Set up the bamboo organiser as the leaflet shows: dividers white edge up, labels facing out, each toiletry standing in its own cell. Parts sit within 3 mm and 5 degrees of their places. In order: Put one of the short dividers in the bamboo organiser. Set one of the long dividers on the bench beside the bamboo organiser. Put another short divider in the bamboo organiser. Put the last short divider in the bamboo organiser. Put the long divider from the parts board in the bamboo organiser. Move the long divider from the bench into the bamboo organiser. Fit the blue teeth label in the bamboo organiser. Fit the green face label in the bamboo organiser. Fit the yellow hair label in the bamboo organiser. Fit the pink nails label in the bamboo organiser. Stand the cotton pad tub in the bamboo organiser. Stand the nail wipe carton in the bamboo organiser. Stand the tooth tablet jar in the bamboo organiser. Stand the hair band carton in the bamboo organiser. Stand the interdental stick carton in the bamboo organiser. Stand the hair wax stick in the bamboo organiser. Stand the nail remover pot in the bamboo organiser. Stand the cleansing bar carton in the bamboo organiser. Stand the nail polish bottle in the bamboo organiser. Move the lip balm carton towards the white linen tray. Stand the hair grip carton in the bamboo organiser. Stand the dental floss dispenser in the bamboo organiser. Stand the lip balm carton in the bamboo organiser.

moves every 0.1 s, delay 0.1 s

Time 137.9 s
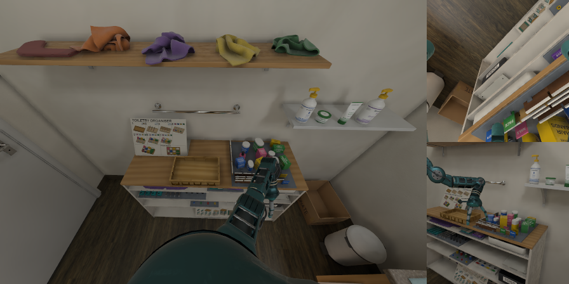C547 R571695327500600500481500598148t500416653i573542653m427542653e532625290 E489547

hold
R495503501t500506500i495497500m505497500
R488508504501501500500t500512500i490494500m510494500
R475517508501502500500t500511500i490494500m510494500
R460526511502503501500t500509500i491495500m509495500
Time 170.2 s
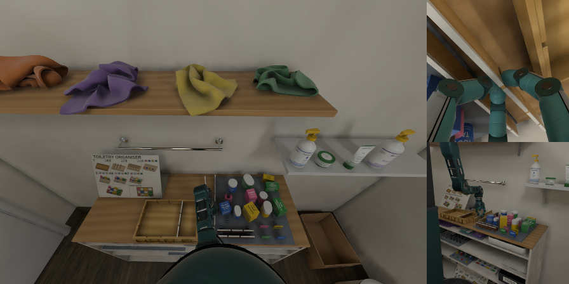C544 R496720336493595531444470577000t500495650i511506653m495503651e500644268 E508544

R501511499t500508495i482490489m513492491
R501511500t500506496i483490490m511494492
R501508500500500501500t500506497i485491491m510494493
R500504500t500506497i486492492m509495494
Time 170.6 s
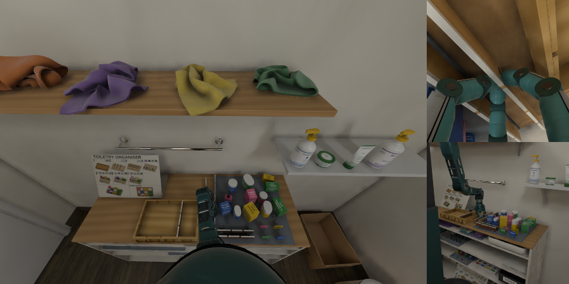C544 R496724336491594532446468578000t500494650i512507653m495503651e501644269 E508544

R500502500t500505497
Ri487492492m509495494
Ri487493493m509495495
Rt500505498
Rt500497500i502501500m498501500
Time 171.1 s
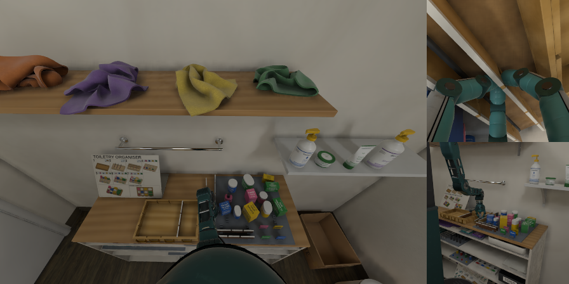C544 R496725336490594532446468578002t500493651i512507653m494503651e501644269 E508544

hold
Rt500497500i502501500m498501500
Rt500496500i502501500m498501500
Rt500496501i502501500m498501500
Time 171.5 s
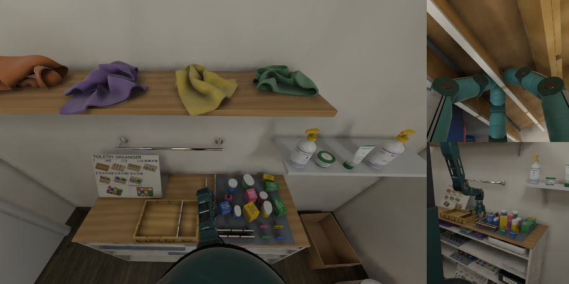C544 R496725336490594532446468578007t500490651i514508653m492504651e501644269 E508544

Rt500495501i502501500m498501500
Rt500495501i502501500m498501500
Rt500495501m498501500
Rt500496501m498501500
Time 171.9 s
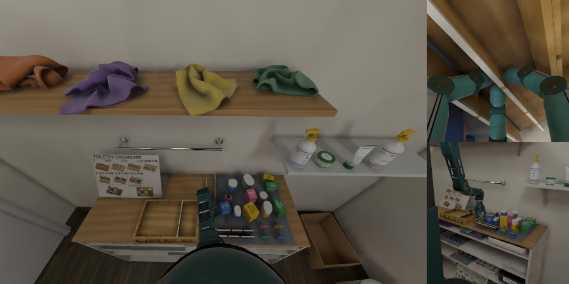C544 R496725336490594532446468578013t500484652i516509653m491505651e501644269 E508544

Rm498501500
Ri501500499m497501500
Rm497502500
Rm497502501
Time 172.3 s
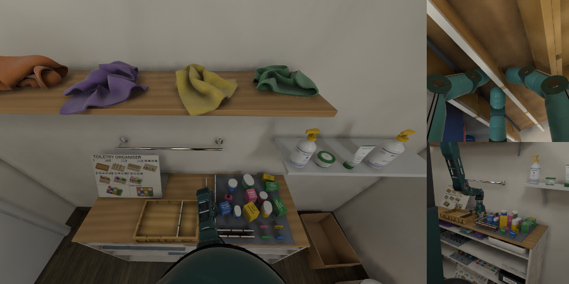C544 R496725336490594532446468578018t500481653i517510653m488507651e501644269 E508544

Rm496502501
Rm496502501
hold
hold
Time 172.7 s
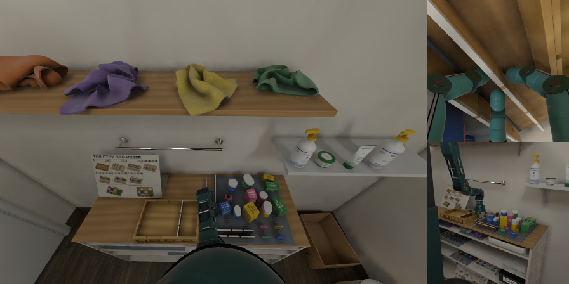C544 R496725336490594532446468578022t500481653i517510652m484509652e501644269 E508544

hold
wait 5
R500486500
R500474500
R500481500
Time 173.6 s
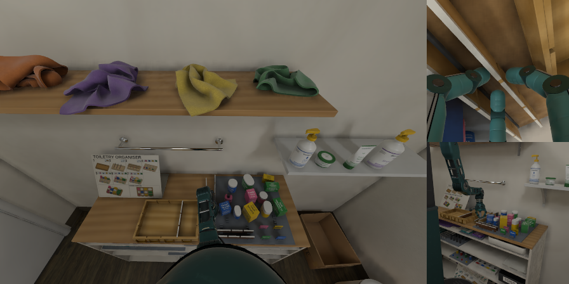C544 R496721336490594532446468578023t500481653i517510652m483510653e501644268 E508544

R500494499
hold
hold
hold
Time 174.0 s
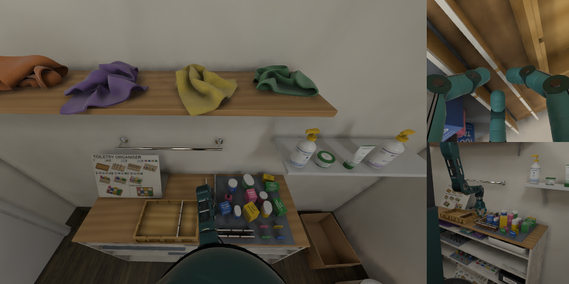C544 R496718336490594532446468578023t500481653i517510652m483510653e501645267 E508544

hold
R503495496499494497500i499500500m501499500
R507490490499487494500
R516486480498475491500t500501500
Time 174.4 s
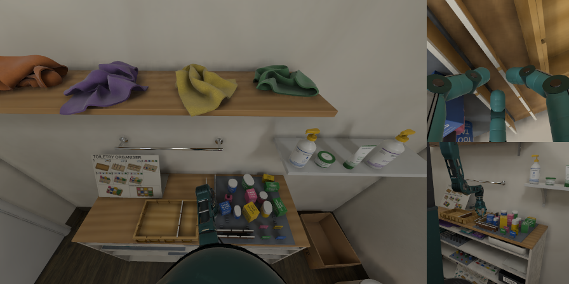C544 R497716334491595530440470574023t500481653i517510652m483510653e501645266 E508544

R525483471496464488500
R533485465495458486500
R538490464495455486500
R540494463494453487500
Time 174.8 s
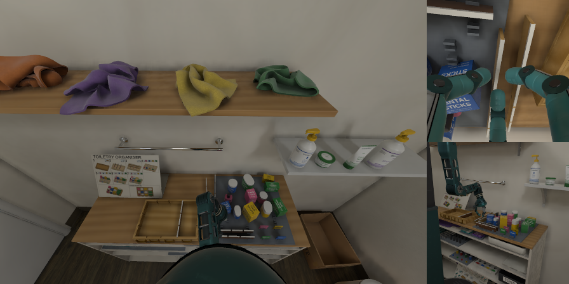C544 R509710321493598520406487532021t500481653i516510652m484509653e503648252 E508544

R541497463494453489500
R539502465494456491500
R533506469495461492500
R520512481498476495500
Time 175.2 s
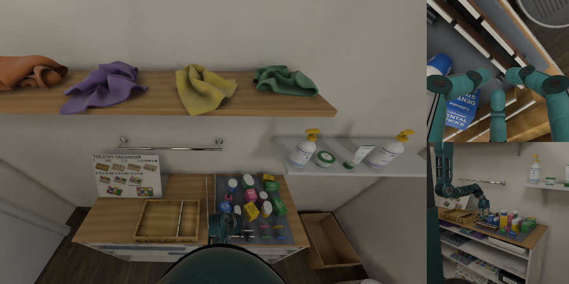C544 R526710306498600508406501466021t500482653i516509652m484509653e504648232 E508544

R508516492500490498500
R502511498500497499500
hold
hold
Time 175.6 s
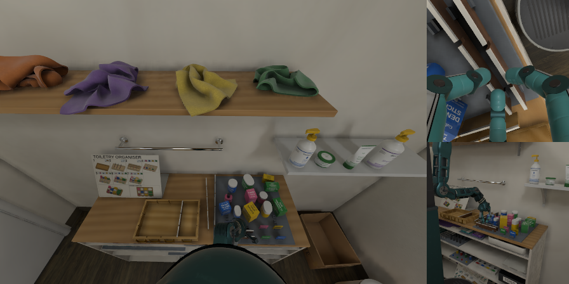C544 R529714302500600506413503451021t500482653i516509652m484509653e502648226 E508544

hold
R500504499
R500508500
R501512501
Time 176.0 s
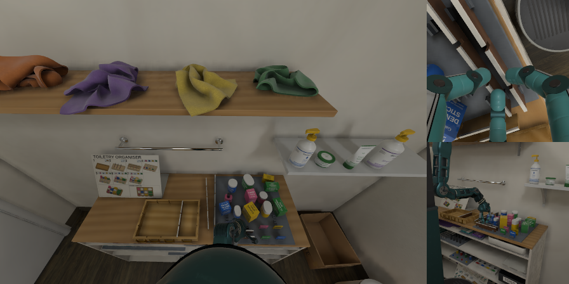C544 R529716302500600506413503451021t500482653i516509652m484509653e502648226 E508544

R500514501
R500513500
R500509500
R500504500
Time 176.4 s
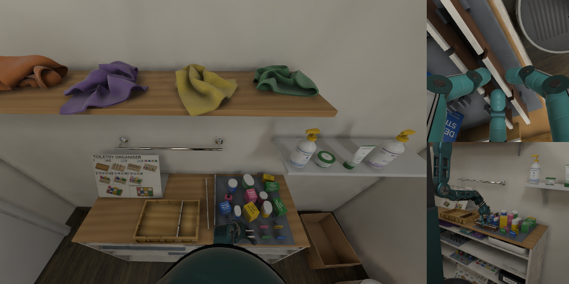C544 R529721302500600506413503451021t500482653i516509652m484509653e502648227 E508544

R500501500
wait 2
Rt500506500i496498500m504497500
hold
Rt500506500i496497500m505497500
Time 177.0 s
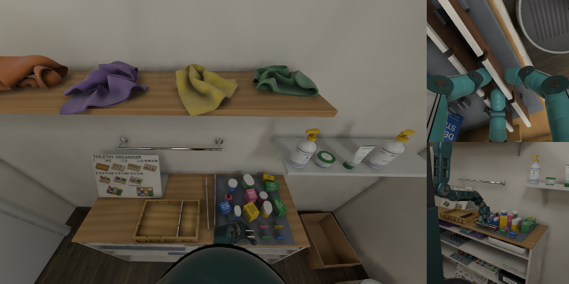C544 R530722302500600506413503451017t500484653i515509653m485508653e502648227 E508544

Rt500506500i495497500m505497500
Rt500506500m505497500
Rt500501500i499500500m505497500
Rm505497499
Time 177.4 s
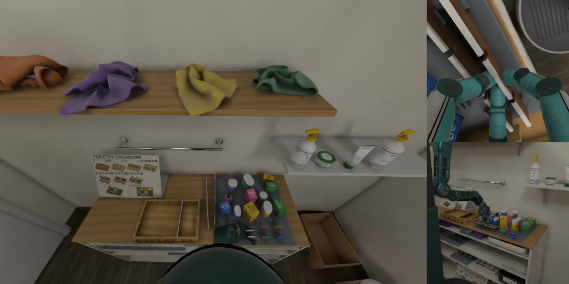C544 R530722302500600506413503451007t500490653i512507653m490506653e502648227 E508544

Rt500503498i496498498m502499498
Rt500512495i486492493m511494493
Rt500519490i477487485m520489485
Rt500522487i471484479m525485480
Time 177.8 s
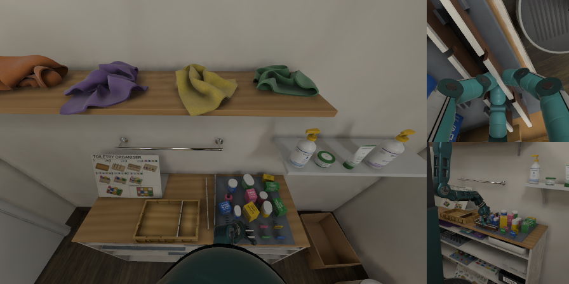C544 R529722302500600506413503452003t500493652i512507653m493504652e502648227 E508544

Rt500520487
R500499500t500520487
R500497500
R500492501
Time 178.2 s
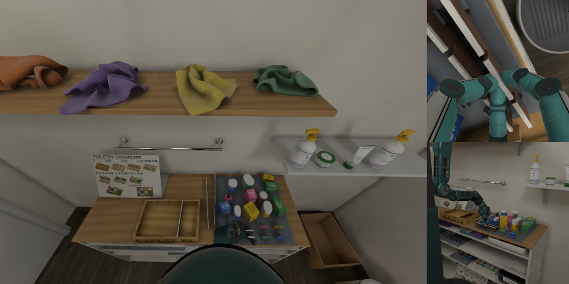C544 R529722302500600506413503451000t500494652i511506653m494503651e502648227 E508544

R500487501
R493480502499499500500
R482474505497498499500
R468474508496494499500
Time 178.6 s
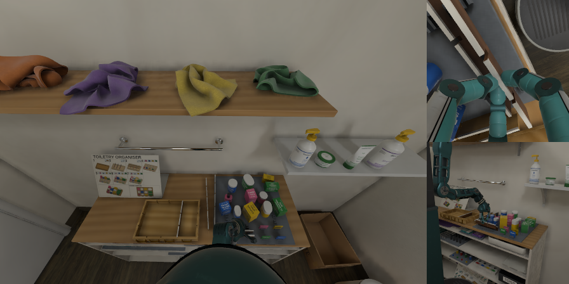C544 R527714302500600505413503451000t500494652i511506653m494503651e503648226 E508544

R455479511497488499500
R446484511498482499500
R440489511498478499500
R437492511498476500500
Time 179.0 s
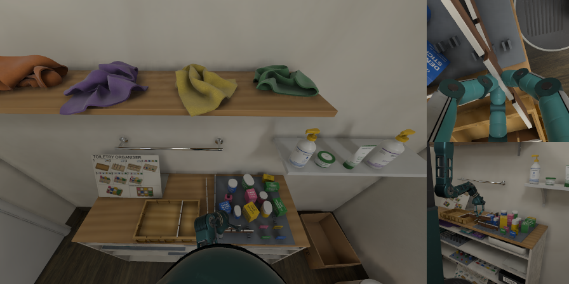C544 R507706307503600502425503434000t500494652i511506653m494503651e507648229 E508544

R435494510498474500500
R435495510499473500500
R435497510500473500500
R435498510500473500500
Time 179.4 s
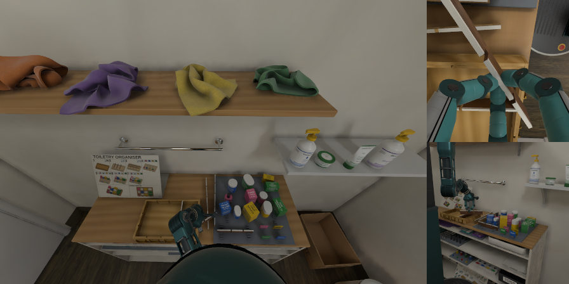C544 R479703311504600502456503410000t500494652i511506653m494503651e506649238 E508544

R435498510499472500500
R435499509499471500500
R435500509500471500500
R435500510500472500500
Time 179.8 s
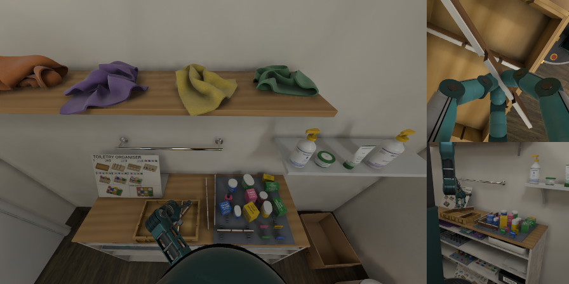C544 R451703315505600502497503400000t500494652i511506653m494503651e497648249 E508544

R435501510500472500500
R437503509500472500500
R442506508500474500500
R456509507500481501500
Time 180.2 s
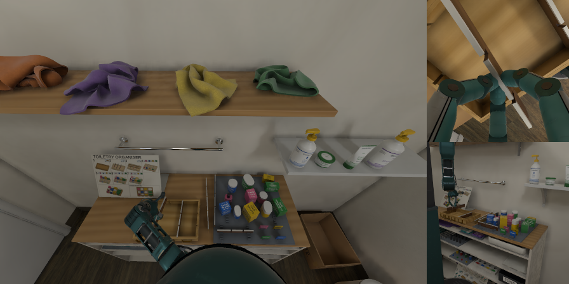C544 R427703319505600504533502406000t500494652i511506653m494503651e481644259 E508544

R477513504500490501500
R493512501500496501500
hold
hold
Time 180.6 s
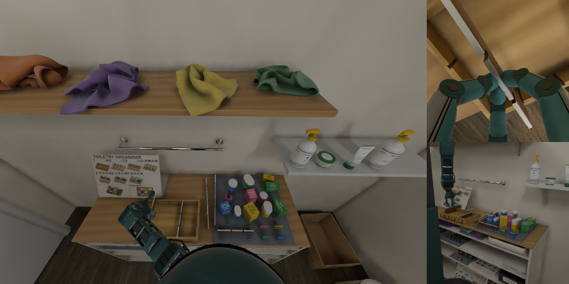C544 R415708320505600505550502413000t500494652i511506653m494503651e473639264 E508544

hold
hold
hold
R500503501501500500500
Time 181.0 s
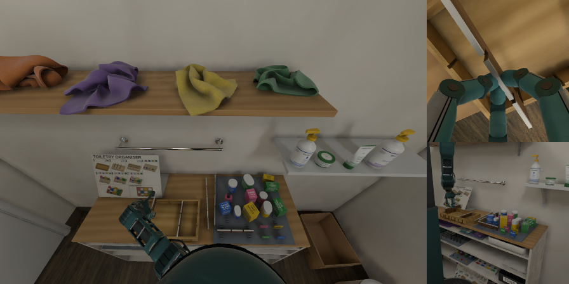C544 R415708320504600505550502413000t500494652i511506653m494503651e473639264 E508544

R499505502
R499505501
R499504501
R500504500501500500500
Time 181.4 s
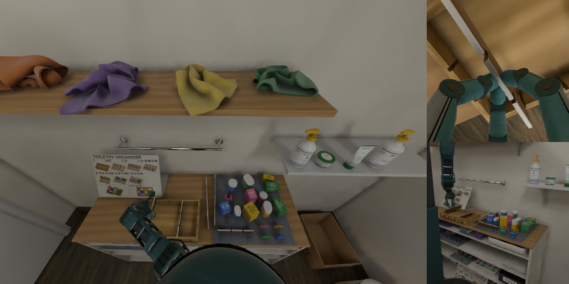C544 R414710321504600506550503413000t500494652i511506653m494503651e473639264 E508544

R500503500
hold
R499501500
hold
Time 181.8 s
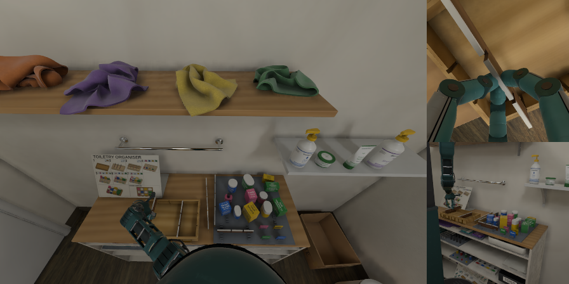C544 R414711321504600506550503413000t500494652i511506653m494503651e473639264 E508544

R499501500
R500501500
R501501500
R502501500
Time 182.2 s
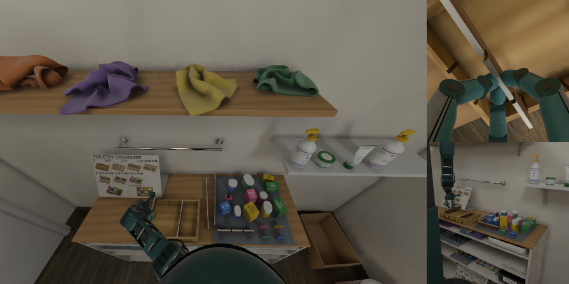C544 R414712321504600506550503413000t500494652i511506653m494503651e472639264 E508544

R502501500
hold
R500501500
R499502499501500500500
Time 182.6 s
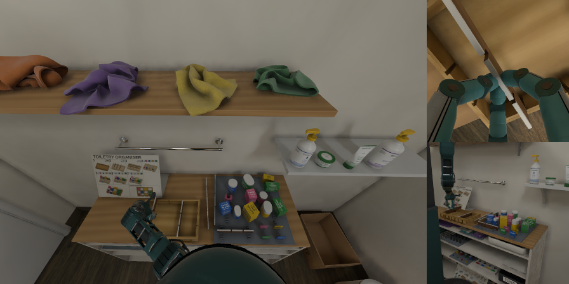C544 R414712321504600506550503413000t500494652i511506653m494503651e473639264 E508544

R499502498
R500501498
hold
hold
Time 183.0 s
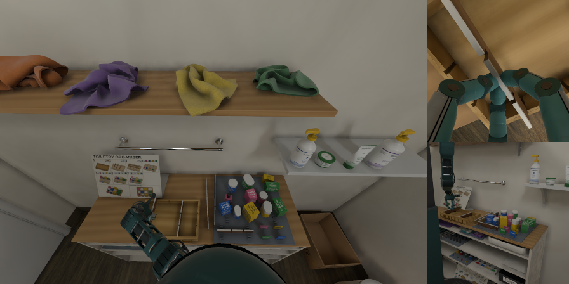C544 R414713321504600507550504413000t500494652i511506653m494503651e473639264 E508544

R500501499
R500502499
R500502500499499500500
hold
R500500500
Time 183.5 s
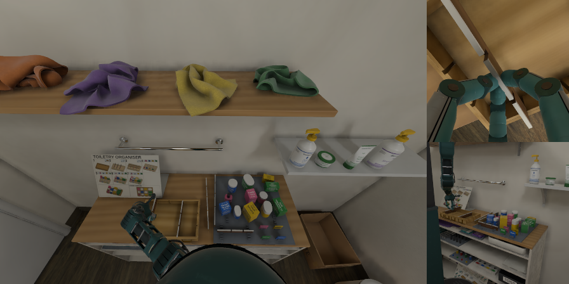C544 R414714320504600507550504414000t500494652i511506653m494503651e472639264 E508544

R500501500
hold
R500501500
R501501500500501500500
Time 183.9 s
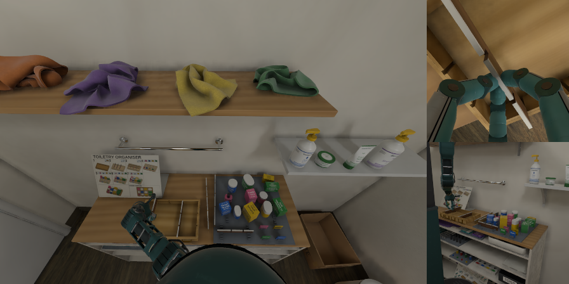C544 R414714320504600506551503414000t500494652i511506653m494503651e472639264 E508544

hold
R501501500
R500502500
R500503501499500500500
